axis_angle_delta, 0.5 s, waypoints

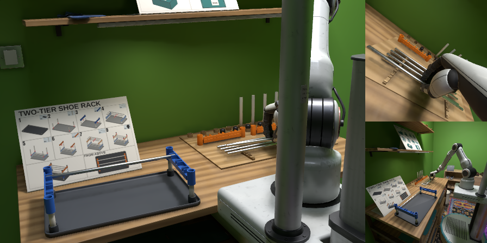R 612 -322 74, 14 0 -99, 99 -2 14, 6, tips 22 54 177, 33 81 178, 9 81 177, -15 60 80, -31 59 72. Base. Camera -587 607 602, 88 -38 -29, -41 -91 -4

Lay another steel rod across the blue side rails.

position: -0.7 19.2 6.0; rotation: 0.11 0.99 0.10 13.3; gripper: 0.0; thumb: 0.2 2.5 -0.9; index: -0.1 -1.2 -0.4; middle: -0.1 -1.1 -0.5; ring: 0.0 0.0 0.0; little: 0.1 0.0 0.0
base: 0.0 0.0 0.0
